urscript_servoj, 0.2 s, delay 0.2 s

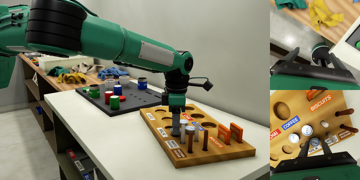R joints 70 104 -88 96 -87 72 -129, 350 -714 50, 0 0 -100, -86 -51 0, 43. L joints 105 58 -92 113 102 -97 56, 517 287 241, 0 0 -100, 0 -100 0, 110. Torso joints 584. Base. Camera -272 -1045 378, 75 60 -28, 62 -79 -2
servoj([1.2294, 1.8081, -1.5362, 1.6735, -1.5192, 1.2611, -2.2489]) # right
rq_move(155) # right
servoj([1.8350, 1.0147, -1.6066, 1.9744, 1.7740, -1.6886, 0.9694]) # left
rq_move(0) # left
set_torso([0.584])
set_base([0.000, 0.000, 0.0000])

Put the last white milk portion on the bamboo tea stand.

servoj([1.3037, 1.8269, -1.4423, 1.8079, -1.5384, 1.4180, -2.1046]) # right
servoj([1.8350, 1.0141, -1.6066, 1.9731, 1.7741, -1.6888, 0.9687]) # left
set_base([0.000, 0.000, -0.0003])
